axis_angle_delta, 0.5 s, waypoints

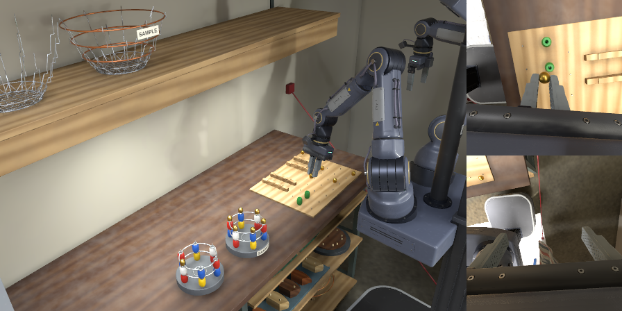R 279 -377 377, 0 0 -100, 0 -100 0, 110. L 402 130 129, 3 23 -97, 99 -12 0, 15. Base. Camera -429 1287 993, 65 -59 -48, -69 -73 -4

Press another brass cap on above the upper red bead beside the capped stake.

right position: 0.0 0.0 0.0; rotation: -0.94 -0.33 0.10 0.1
left position: 1.4 19.7 3.4; rotation: 0.95 -0.30 0.10 0.3; gripper: 0.0
base: 0.0 0.0 0.0
